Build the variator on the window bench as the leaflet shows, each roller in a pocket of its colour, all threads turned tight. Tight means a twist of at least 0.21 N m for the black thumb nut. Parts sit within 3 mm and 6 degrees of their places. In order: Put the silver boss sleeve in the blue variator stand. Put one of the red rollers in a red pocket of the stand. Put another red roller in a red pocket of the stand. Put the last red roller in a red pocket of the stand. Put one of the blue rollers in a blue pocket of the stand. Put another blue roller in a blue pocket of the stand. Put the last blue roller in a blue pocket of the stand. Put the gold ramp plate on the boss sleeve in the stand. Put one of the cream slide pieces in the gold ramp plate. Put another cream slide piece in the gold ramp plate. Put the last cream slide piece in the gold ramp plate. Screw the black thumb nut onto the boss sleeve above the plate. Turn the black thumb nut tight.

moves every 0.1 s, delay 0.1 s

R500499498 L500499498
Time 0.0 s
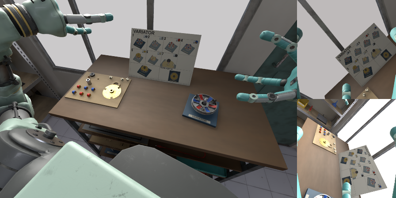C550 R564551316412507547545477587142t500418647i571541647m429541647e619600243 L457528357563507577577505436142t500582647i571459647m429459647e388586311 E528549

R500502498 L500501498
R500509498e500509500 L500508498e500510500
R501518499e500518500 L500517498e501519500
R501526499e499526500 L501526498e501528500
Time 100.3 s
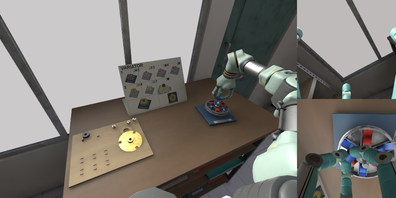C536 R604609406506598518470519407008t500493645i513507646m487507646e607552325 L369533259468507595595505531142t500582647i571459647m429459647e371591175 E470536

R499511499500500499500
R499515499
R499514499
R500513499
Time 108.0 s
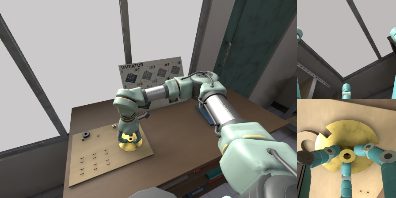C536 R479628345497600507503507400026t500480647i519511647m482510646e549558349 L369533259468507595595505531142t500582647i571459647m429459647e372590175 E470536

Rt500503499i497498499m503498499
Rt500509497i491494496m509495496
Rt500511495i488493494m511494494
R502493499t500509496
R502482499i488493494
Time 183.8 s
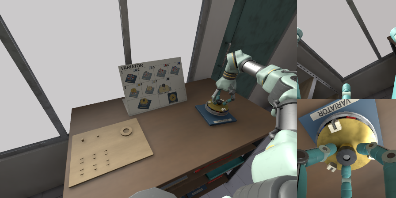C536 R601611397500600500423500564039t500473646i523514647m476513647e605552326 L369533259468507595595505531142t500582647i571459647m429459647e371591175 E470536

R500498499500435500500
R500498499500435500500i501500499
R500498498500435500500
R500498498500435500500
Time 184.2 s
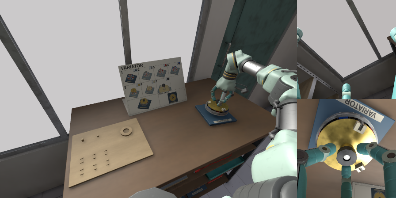C536 R601611397500600500402500479039t500472646i524514647m476513647e605551326 L369533259468507595595505531142t500582647i571459647m429459647e371591175 E470536

R500499498500434500500
R500499499500434500500e497494501
R500498499500434500500
R500497499500435500500
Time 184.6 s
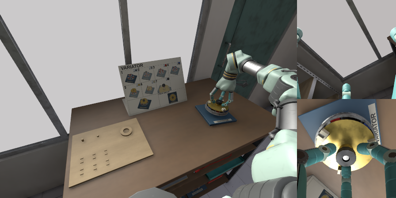C536 R601611397500600500440500420040t500472646i524514646m476513647e605550326 L369533259468507595595505531142t500582647i571459647m429459647e371591175 E470536

R500498498500435500500
R500499498500435500500
R500499498500435500500
R500498499500435500500
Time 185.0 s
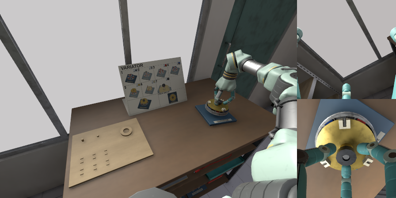C536 R601611397500600500517500401040t500472646i524514646m476513647e605549327 L369533259468507595595505531142t500582647i571459647m429459647e371591175 E470536

R500498499500435501500
R500498499500434501500
R500498498501434500500
R500498499501438500500
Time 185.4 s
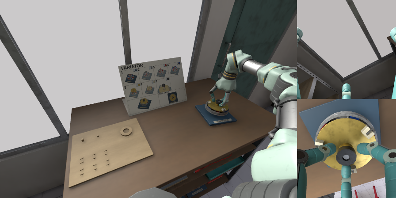C536 R601611397500600499588500453040t500472646i524514646m476513647e605549327 L369533259468507595595505531142t500582647i571459647m429459647e371591175 E470536

R500498498500457500500
hold
hold
R500499499
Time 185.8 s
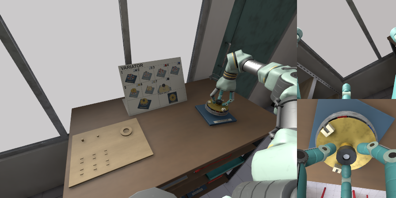C536 R601611397500600500600500509040t500472646i524514646m476513647e605548326 L369533259468507595595505531142t500582647i571459647m429459647e371591175 E470536

hold
Rt500504500i497499500m505498499
R500498499501501500500i496498500m506497499
R500498498501503500500t500505500
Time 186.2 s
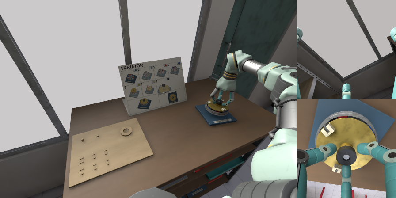C536 R601611397500600500600500510036t500474646i523514646m478513647e605549327 L369533259468507595595505531142t500582647i571459647m429459647e371591175 E470536

R500498498500504500500t500505500i497498500m504498500
R500498498500506500500t500499500i497498500m499500500
R500499499500513500500t500503499i497498499m503498499
R500499499500523500500t500510496i489494495m511492494
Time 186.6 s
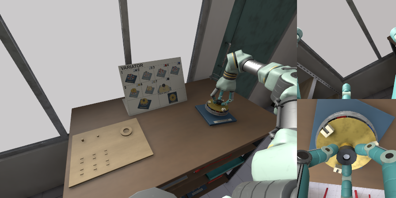C536 R601611397500600500600500504032t500476647i521512647m480512647e605549326 L369533259468507595595505531142t500582647i571459647m429459647e371591175 E470536

R500499499500537500500t500514495i485492493m516490492
R500498499500549500500
R500498499500557500500t500512495
R500498499500559500500e498498500
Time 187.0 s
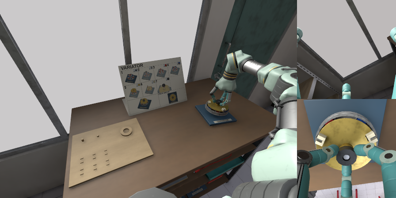C536 R601611397500600500591500458028t500478647i519511646m482511646e605549326 L369533259468507595595505531142t500582647i571459647m429459647e371591175 E470536

R500498499500560500500
R500498499500560500500
R501498499500560500500
R501498498500560499500
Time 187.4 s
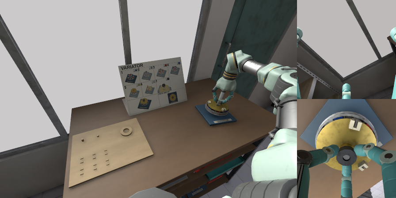C536 R601611397500600500538500407028t500478646i519511646m482511646e605549326 L369533259468507595595505531142t500582647i571459647m429459647e371591175 E470536

R501498498500560499500
R500498498500560500500t500513494i485492492m517489491
R500498498500560500500t500515493i482491491m519488489
R500498498500559500500t500517492i481489489m521487488
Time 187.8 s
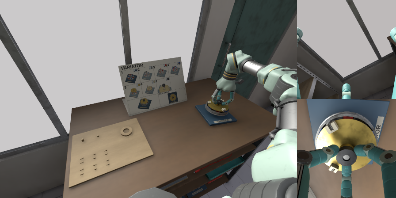C536 R601611397500600500465500406028t500478646i519511646m481511646e605550326 L369533259468507595595505531142t500582647i571459647m429459647e371591174 E470536

R500498498500559500500
R500498498500560500500
R500498498500560500500
R500498498500560500500
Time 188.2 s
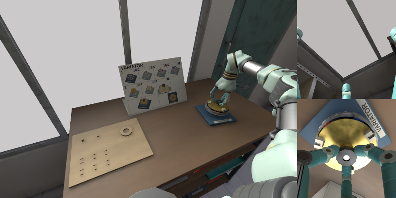C536 R601611397500600500411500454027t500478646i519511646m481511646e605551326 L369533259468507595595505531142t500582647i571459647m429459647e371591174 E470536

R500498498500560500500
R500498498500557500500e497497503
R500498498500540500500i479492490m519484488
Rt500516493i478496490m516480488
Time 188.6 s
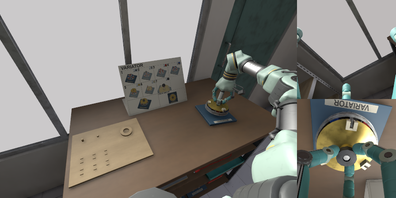C536 R601611397500600500403500524028t500479646i521507645m485516646e605552326 L369533259468507595595505531142t500582647i571459647m429459647e371591175 E470536

Ri477498490m515477488
hold
Rt500515493i476498490m516478487
R500498498500504500500
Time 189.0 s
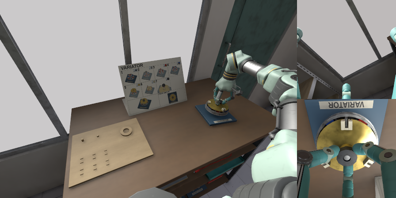C536 R601611397500600500405500533027t500479646i520508645m483513646e605551326 L369533259468507595595505531142t500582647i571459647m429459647e371591175 E470536

R500498498500523500500
R499498498500541500500
R499498498500537500500i477497490m517480488
R499498498500521500500
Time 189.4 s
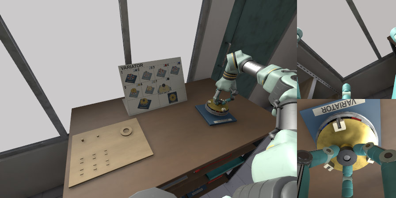C536 R601611397500600500419500559027t500479646i520509645m483513646e605551326 L369533259468507595595505531142t500582647i571459647m429459647e371591175 E470536

Ri476499490
Rm516478487
hold
R500498499500502500500
R500498499500511500500i477500490m516477487
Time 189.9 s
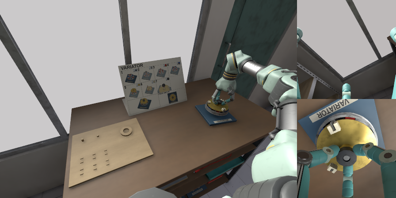C536 R600611397500600500426500567027t500479646i519509645m482514646e605551326 L369533259468507595595505531142t500582647i571459647m429459647e371591175 E470536

R500498499500520500500
R500498499500518500500
R501499499500511500500i482496491m515475486
Rt500517492i485493493
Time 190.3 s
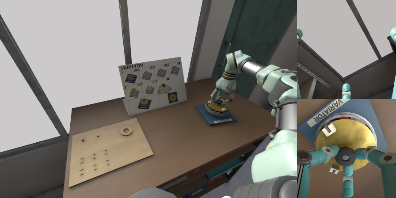C536 R600611397500600500436500577027t500478646i514514645m483514646e605551326 L369533259468507595595505531142t500582647i571459647m429459647e371591175 E470536

Ri488491494
R501498497i493489496m513475487
R501498497500503500500i494488496
R501498497500515500500
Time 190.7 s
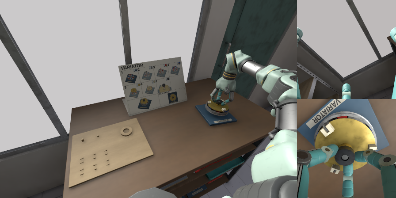C536 R600611397500600500440500580027t500476647i510517644m484513646e605551326 L369533259468507595595505531142t500582647i571459647m429459647e371591174 E470536

R501498497500527500500i495488496
R501499497500525500500
Rt500520490i491486493m517485488
Rt500518492i486482491m518497493
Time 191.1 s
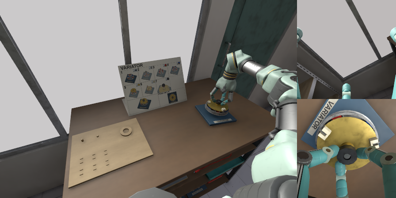C536 R601611397500600500461500592027t500479646i517517646m482494642e605552326 L369533259468507595595505531142t500582647i571459647m429459647e371591174 E470536

Ri484479489m514507498
Rt499515493i485478490m514509498
R497498499500504500500i486477489m516509497
R496499498500522500500i486475489m517510496
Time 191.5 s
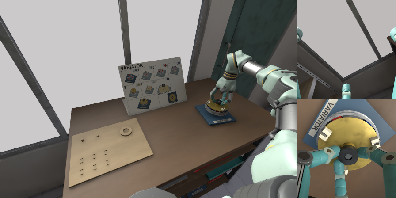C536 R601611397500600500463500593026t500480645i518517646m483495642e605552327 L369533259468507595595505531142t500582647i571459647m429459647e371591175 E470536

R496499498500540500500i486475489m518512496
R495499498500536500500i485475488m518512496
R494499499500520501500
Ri478482487m519506494
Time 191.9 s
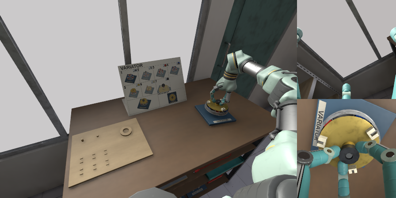C536 R601611397500600500497500600026t500480645i525510647m484502644e605552327 L369533259468507595595505531142t500582647i571459647m429459647e371591175 E470536

R495499500t500513493i475485485m520504492
hold
Rt500510495i481489491m515499494
R495498500500497500500t500503499i494496498m506500499
R495498500500495500500t500499500i501500500m501500500
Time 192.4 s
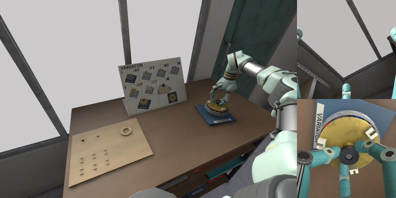C536 R601611397500600500503500600026t500481645i525508646m482505645e605553326 L369533259468507595595505531142t500582647i571459647m429459647e371591175 E470536

R496499500500489500500t500498500i503501500m499501500
R497499500500480500500t500497500i504501500m499502500
R498499500500463500500t500497500i504502500m500503499
R498498499500447501500i501500500
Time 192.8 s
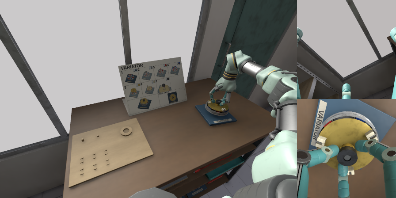C536 R601612397500600500487500599034t500477646i527509646m478505646e605553326 L369533259468507595595505531142t500582647i571459647m429459647e371591175 E470536

R499498499500437501500m502502499
R500498498500435500500m502502499
R501498499500434500500
R501498499500438500500
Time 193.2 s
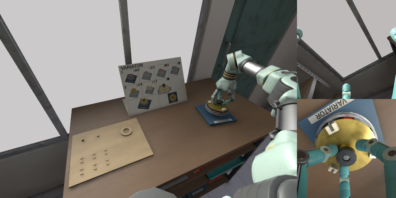C536 R601612397500600500422500563036t500475646i528509646m478508645e605552326 L369533259468507595595505531142t500582647i571459647m429459647e371591175 E470536

R500498499500457500500m502500499
R500498498500479500500
Rm502499500
R500498498
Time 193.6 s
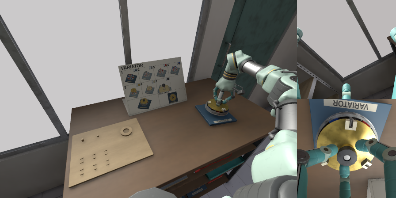C536 R601611397500600500402500520035t500475646i528509646m478508645e605552327 L369533259468507595595505531142t500582647i571459647m429459647e371591175 E470536

hold
Rt500502501i493503500m500505501
R500499498500501500500t500503501m499505501
R500499499500503500500t500503501i493502500
R500499499500504500500t500504500i495499500
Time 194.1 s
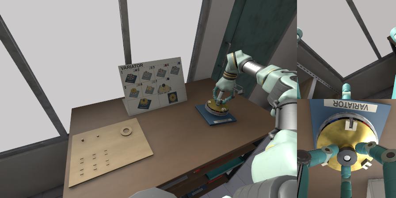C536 R601611397500600499402500520033t500477646i523511646m478512646e605552327 L369533259468507595595505531142t500582647i571459647m429459647e371591175 E470536

R499498499501506500500t500499500i498500500
R499498499501513499500t500507497i491495496m508495497
R500498499500523500500t500512495i485492493m514492494
R500498499500539500500t500512495e498498501
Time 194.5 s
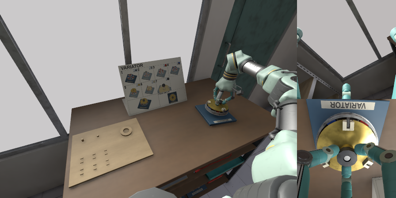C536 R601611397500600500404500528031t500478647i521511647m478512646e605552326 L369533259468507595595505531142t500582647i571459647m429459647e371591175 E470536

R500498499500550500500t500513494i482492491m514491493
R499498499500540500500t500515493i478492489m515487491
R499498499500521500500t500517491i474494487m516483489
Rt500520489i471496485m516478487
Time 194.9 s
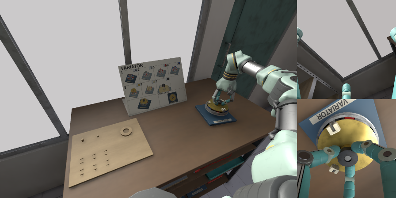C536 R601612397500600499432500573027t500480646i521504645m484517645e605552327 L369533259468507595595505531142t500582647i571459647m429459647e371591175 E470536

Rt500522488i469497484m519475485
Rt500522488i468497483m519474484
R500497500501503500500i468498483m519473483
R500497500501516500500i468499483m519472483
R500497500500528500500
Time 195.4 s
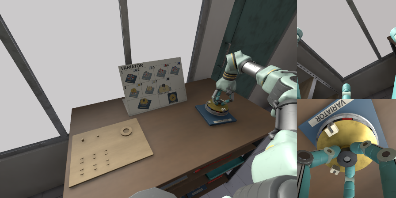C536 R601612397500600499434500575026t500480646i520503645m484517645e605552327 L369533259468507595595505531142t500582647i571459647m429459647e371591175 E470536

R500497500500525500500i468501484m518470483
R501497501500514500500t501523487i469502484m517468482
R501497501501505500500t501522488i469504485m516466482
Rt501523488i469505486m515465482
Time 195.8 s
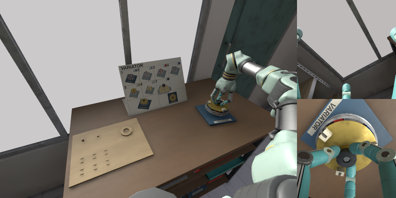C536 R600612397500600499455501589026t500480646i519502644m485518645e605552327 L369533259468507595595505531142t500582647i571459647m429459647e371591175 E470536

hold
Rt501518491i476503489m513472486
Rt500506498i493500498m506492497
R502497500t500499500i501500500m500501500
R502496500t500498500i501501500m498501500
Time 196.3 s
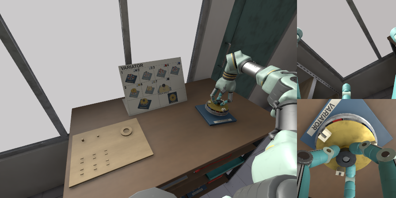C536 R600612397500600500456500590027t500479646i519502644m485518645e605552327 L369533259468507595595505531142t500582647i571459647m429459647e371591175 E470536

R501495500t500498499i501503500m496501500
R501487499t500497499i502504499m495501500
R500477498t500493500i505508500m492500501
R499465496501499500500i505511501m493498501
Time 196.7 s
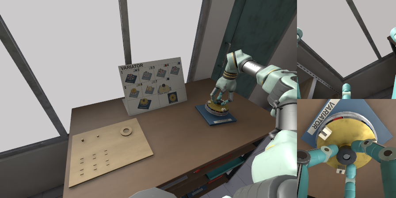C536 R600610397500600500456500590034t500476646i524504645m482520645e605552326 L369533259468507595595505531142t500582647i571459647m429459647e371591175 E470536

R498457493502497499500i503509502m495497502
R495452486506493497500m497497501
R492452479509490495500
R490456473512488494500m499499500
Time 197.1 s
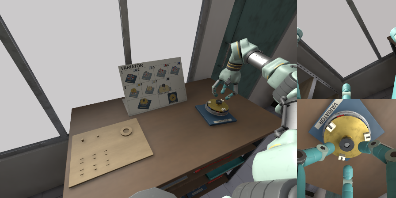C536 R600599396500600502454499589045t500470646i527514646m475517646e607548324 L369533259468507595595505531142t500582647i571459647m429459647e371591175 E470536

R489461470512486493500
R488466470512485492500
R488469470512485491500
R489473474511488492500
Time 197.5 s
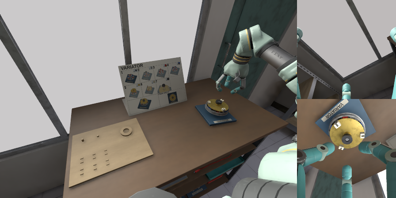C536 R596582386508598519439490578046t500469646i527515646m474516647e617550314 L369533259468507595595505531142t500582647i571459647m429459647e371591175 E470536

R492478479508490494500
R495487487504494496500
hold
hold
